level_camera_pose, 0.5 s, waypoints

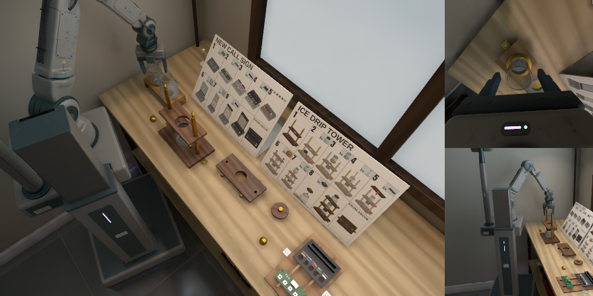R -295 979 1021, 0 100 1, 100 0 7, 80. Base. Camera 1095, -1 84 54, 100 1 0
R426745505500600501600500507080 B500500500

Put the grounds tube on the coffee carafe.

R426743505500600501600500507047
